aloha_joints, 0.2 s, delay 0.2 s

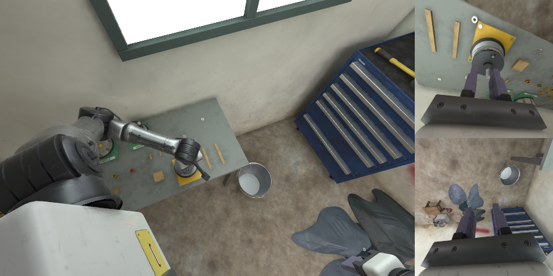R joints 98 56 -105 129 -92 80 -98, 400 -230 429, 1 0 -100, 16 99 1, 35. L joints -1 51 -43 126 29 -91 139, 266 281 158, 1 11 -99, -100 8 0, 26. Torso joints 572. Base. Head 54 65. Camera 195 49 899, 25 34 -91, 81 -58 0
[-0.017, 0.886, -0.749, 2.200, 0.512, -1.590, 2.432, 0.27, 1.713, 0.978, -1.835, 2.253, -1.605, 1.402, -1.708, 0.37, 0.572, 0.000, 0.000, 0.000, 0.950, 1.136]

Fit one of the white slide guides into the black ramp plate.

[-0.007, 0.846, -0.742, 2.189, 0.511, -1.624, 2.473, 0.27, 1.714, 0.979, -1.835, 2.253, -1.604, 1.403, -1.709, 0.37, 0.572, 0.000, 0.000, 0.000, 0.949, 1.136]
